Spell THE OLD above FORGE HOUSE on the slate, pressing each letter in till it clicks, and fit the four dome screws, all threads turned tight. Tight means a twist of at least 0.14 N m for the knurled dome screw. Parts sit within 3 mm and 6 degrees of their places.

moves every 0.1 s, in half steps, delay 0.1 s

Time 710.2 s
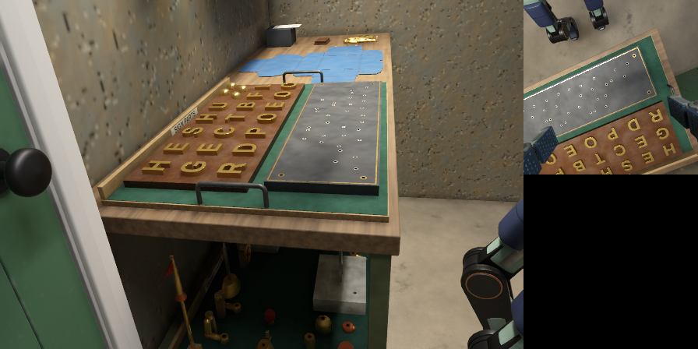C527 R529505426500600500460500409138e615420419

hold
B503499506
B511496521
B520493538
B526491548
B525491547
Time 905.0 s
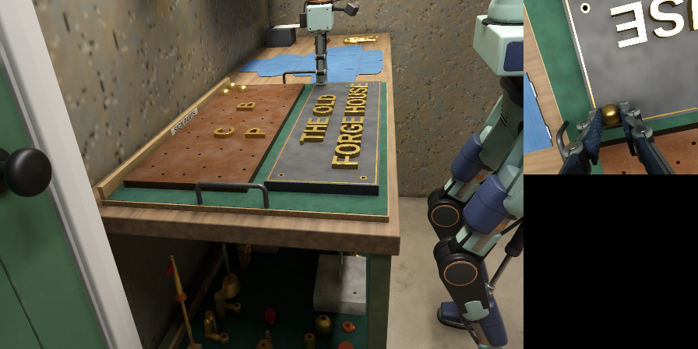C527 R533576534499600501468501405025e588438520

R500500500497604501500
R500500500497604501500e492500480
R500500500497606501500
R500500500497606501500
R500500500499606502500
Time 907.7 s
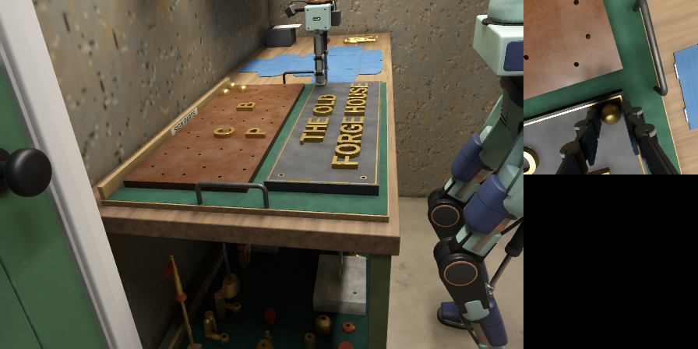C527 R533576534499600500530500596031e577443491

R487470502500460500500
R471470503500422500503
R455480507498406499500
R440492508498402499505
R433500508500404500500
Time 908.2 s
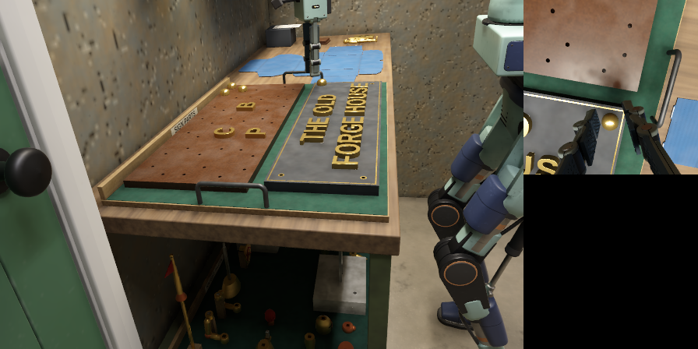C527 R527569535499600500482500598034e579441495

R433502508500404500500
R433502508500402500500
R433502508499402502503
R433502508499404502500
R433502510499404502500
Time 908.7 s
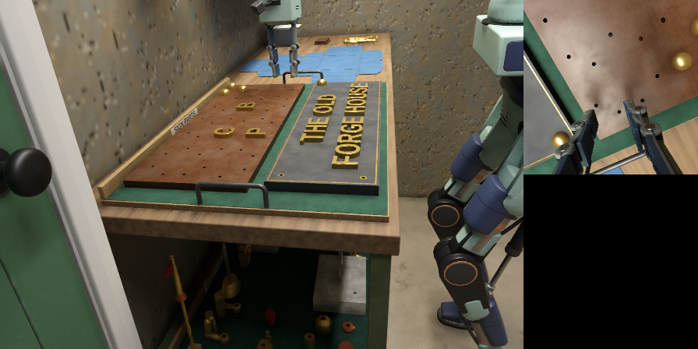C527 R507569537500600500407500537039e572448504

R433504510499404502500
R435502509499404502500
R433502508499400502500
R435502509499404502500
R442502509499404502500
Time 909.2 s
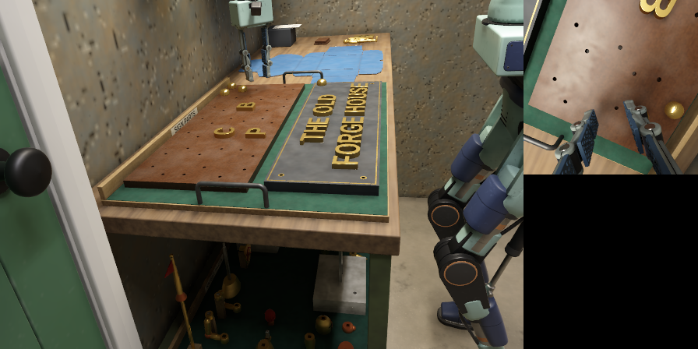C527 R489569540501600500415501448039e564460514

R453504507501406503500
R467506503501418503500
R480506501499436502500
R491506501499462502500
hold
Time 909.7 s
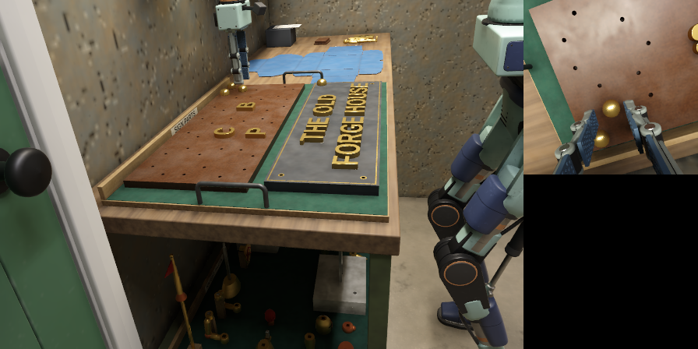C527 R479571541500600500472500404039e559471520

hold
R500500500500500500500
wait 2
R500510500
R500518500
R500522500
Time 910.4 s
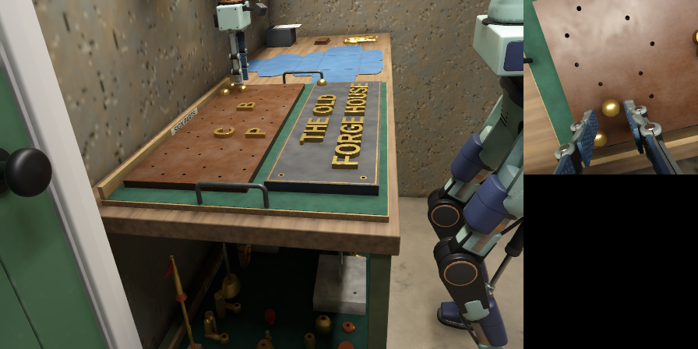C527 R479572541499600500474500403039e559472520

R500520500
R500518500
R500514500500500500497
R500508500
R500502500500500500477
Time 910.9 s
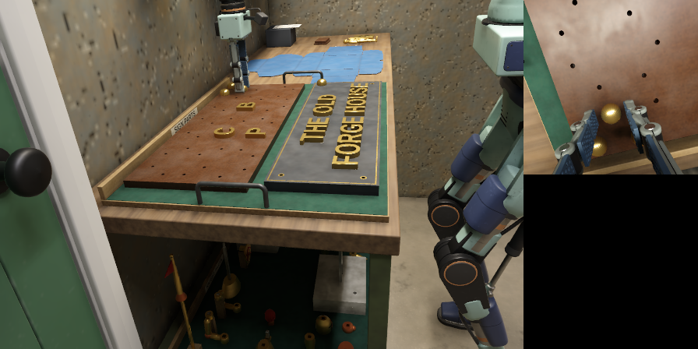C527 R479576541500600500474500403039e558474520

hold
hold
hold
hold
hold
